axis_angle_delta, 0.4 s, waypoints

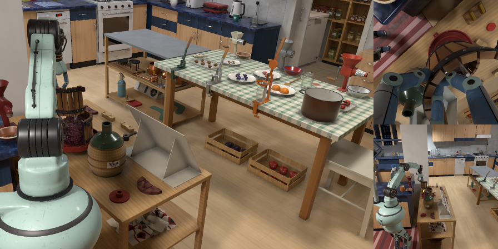R 642 18 366, 7 3 -100, 80 -59 4, 5, tips 0 -17 145, 3 7 141, -5 7 142. Base. Camera -1025 -172 1021, 87 -23 -44, -21 -97 8

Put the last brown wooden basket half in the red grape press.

position: 4.3 0.1 -2.3; rotation: 0.10 -0.06 -0.99 19.3; gripper: 1.8; thumb: 0.0 2.7 -1.7; index: -2.0 -1.7 -2.0; middle: 2.3 -1.7 -2.1
base: 0.0 0.0 0.0
